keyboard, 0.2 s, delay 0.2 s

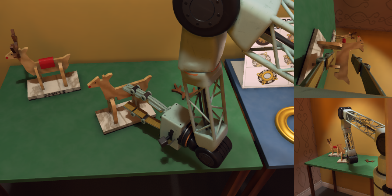R -51 710 655, -77 3 64, 1 -100 6, 76. Camera 856, 1 73 68, 100 -1 0

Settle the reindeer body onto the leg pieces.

> a1 r11 w2 k7 q4 l1 x34
